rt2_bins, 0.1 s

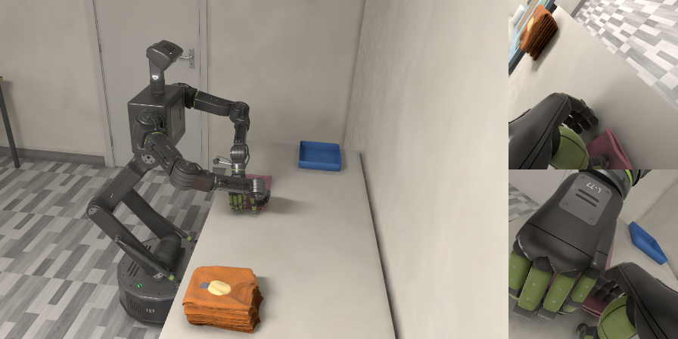R 497 -186 801, -3 16 -99, 5 99 15, 45, tips 15 17 124, 21 76 125, 4 77 125, -13 77 122, -28 79 109. L 412 -179 799, 15 10 -98, 2 99 10, 44, tips 15 -17 124, 21 -77 125, 4 -77 125, -13 -77 121, -28 -79 109. Base. Camera 671 -1756 1827, -10 88 -47, 99 14 4

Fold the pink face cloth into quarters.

0 128 128 127 128 128 128 136 128 128 128 128 128 128 128 128 128 128 128 128 128 128 128 128 128 127 128 128 128 136 128 128 128 128 128 128 128 128 128 128 128 128 128 128 128 128 128 128
